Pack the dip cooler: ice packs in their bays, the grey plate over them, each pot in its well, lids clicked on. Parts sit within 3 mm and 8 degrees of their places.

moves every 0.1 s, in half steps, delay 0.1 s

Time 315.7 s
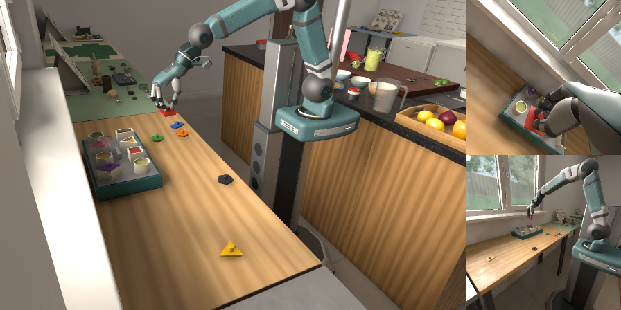C529 R455598501500600500408500461007t515535624i524557625m506559625e557517547

hold
hold
hold
hold
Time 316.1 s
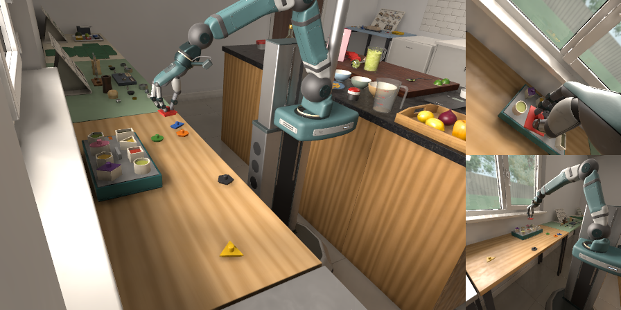C529 R455599500500600500408500460007t515535624i524557625m506559625e556517548

hold
hold
hold
R488512501500502500500
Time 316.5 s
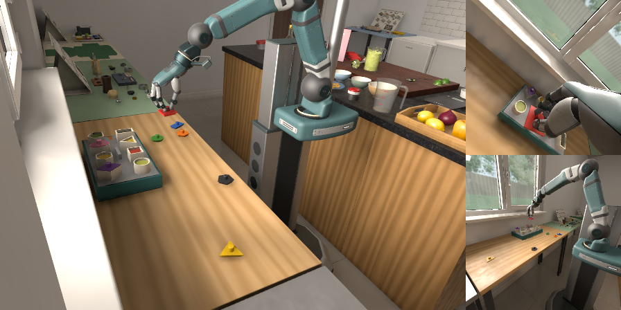C529 R455599501500600500408500460007t515535624i524557625m506559625e556517549

R475526504498504501500
R456546506498506501500
R445560507498508501500
R438568507498508501500
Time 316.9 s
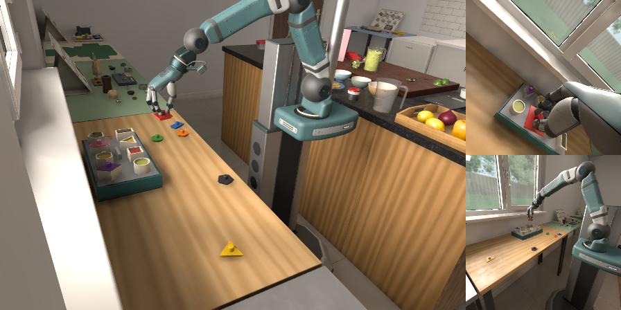C529 R449604501500600499407500463008t515535624i524557625m506559625e551519547

R434570510497508502500
R436572511497508502500
R437570510497508502500
R446564508497506502500
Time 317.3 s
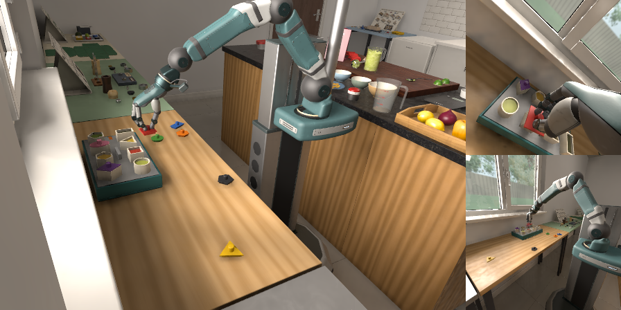C529 R436619503500600498405499468008t515535624i524557625m506559625e537528544

R458554507498504504500
R471542505500504503500
R482532503498502501500
R492518503
